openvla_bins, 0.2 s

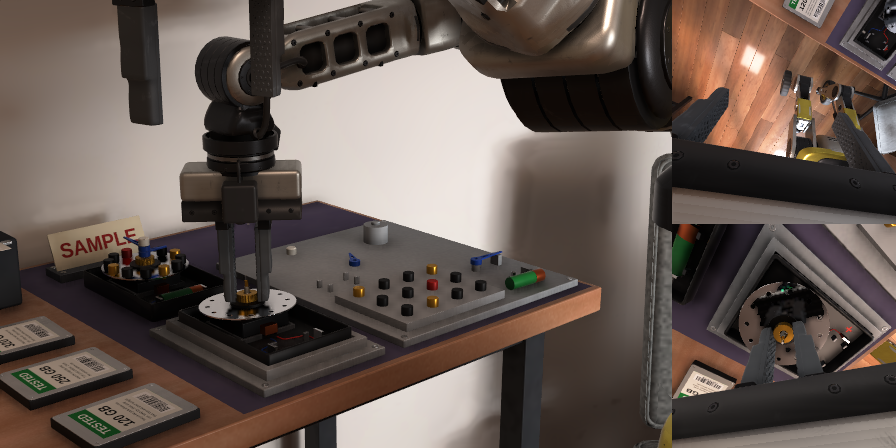R -86 61 1070, 2 96 28, 100 -2 1, 20. L -84 -89 738, 1 96 29, 57 -24 79, 110. Base. Camera 1266, -1 -96 -28

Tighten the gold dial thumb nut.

128 128 128 129 209 152 33 128 128 128 128 128 128 255 128 128 128
